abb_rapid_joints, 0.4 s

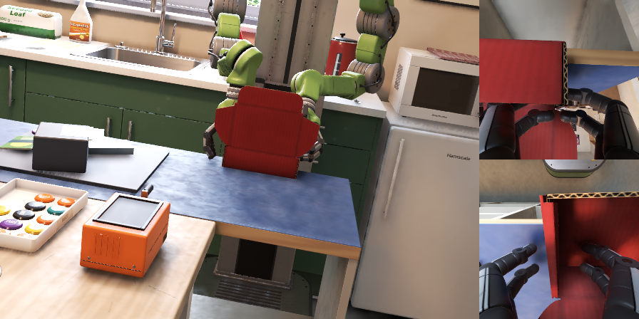R joints -16 -16 43 76 140 114 66, 472 -97 17, 17 0 -99, -3 100 -1, 66, tips 18 -41 142, 18 41 142, -18 41 143, -18 -41 143. L joints -35 -34 24 103 -18 -63 -25, 455 77 43, 78 3 -62, -3 100 0, 8, tips 18 12 126, 18 -12 126, -18 -14 127, -18 9 127. Torso joints 802. Base. Camera 1889 56 452, -95 -8 -29, -13 98 14
T_ROB_R: MoveAbsJ [-16.0,-16.2,42.8,75.9,139.5,114.3,66.1], vmax, fine, tool0;
T_ROB_R: g_MoveTo 65.7;
T_ROB_R: Set_thumb [18.4,-40.8,142.2];
T_ROB_R: Set_index [18.4,40.9,142.1];
T_ROB_R: Set_middle [-18.4,41.3,142.8];
T_ROB_R: Set_ring [-18.4,-41.5,142.6];
T_ROB_L: MoveAbsJ [-35.0,-34.0,24.3,103.0,-18.3,-63.2,-25.0], vmax, fine, tool0;
T_ROB_L: g_MoveTo 7.7;
T_ROB_L: Set_thumb [18.1,11.6,126.5];
T_ROB_L: Set_index [18.4,-12.1,125.8];
T_ROB_L: Set_middle [-18.4,-13.6,127.1];
T_ROB_L: Set_ring [-18.4,9.2,126.8];
Set_torso [802.5];
Set_base [0.0,0.0,0.0];

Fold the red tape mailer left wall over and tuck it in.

T_ROB_R: MoveAbsJ [-17.5,-15.9,41.1,75.3,138.5,111.7,69.0], vmax, fine, tool0;
T_ROB_R: g_MoveTo 85.6;
T_ROB_R: Set_index [18.4,60.0,145.1];
T_ROB_R: Set_ring [-18.4,-41.4,142.7];
T_ROB_L: MoveAbsJ [-37.5,-34.5,21.2,103.3,-29.8,-57.4,-17.6], vmax, fine, tool0;
T_ROB_L: g_MoveTo 4.4;
T_ROB_L: Set_thumb [18.1,10.5,126.4];
T_ROB_L: Set_index [18.4,-9.8,123.9];
T_ROB_L: Set_middle [-18.4,-14.1,127.2];
T_ROB_L: Set_ring [-18.4,9.8,126.6];
Set_torso [801.6];
Set_base [0.1,0.1,0.0];
